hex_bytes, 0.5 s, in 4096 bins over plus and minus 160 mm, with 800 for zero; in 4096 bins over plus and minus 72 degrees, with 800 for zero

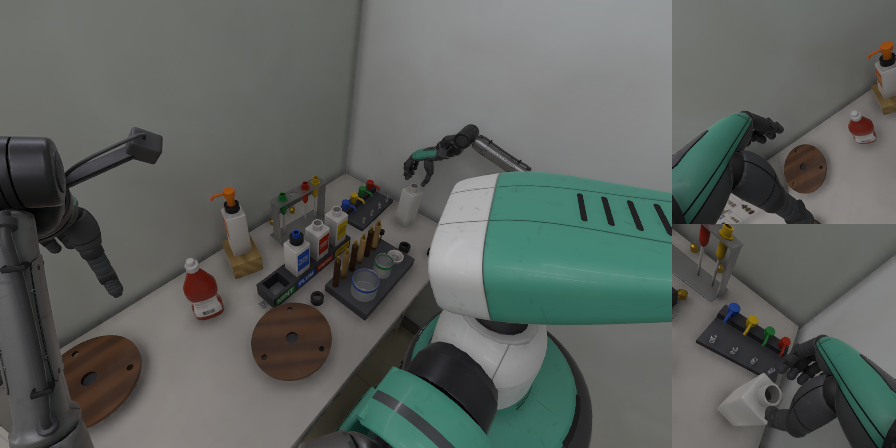R 313 597 866, 1 100 -1, -74 1 67, 43, tips 15 18 124, 21 76 126, 4 76 125, -13 76 122, -28 78 110. L -288 328 254, 1 100 1, 74 0 -67, 96, tips 15 12 123, 21 -106 124, 4 -106 125, -13 -107 122, -28 -104 102. Base. Camera 800, 5 69 72, 100 -7 0

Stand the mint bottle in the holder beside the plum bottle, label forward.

8057F78D77F48087FE8CA800800800800800800800800800800800800800800800800800800800800800000800800800800800800800800800800800800800800800800800800
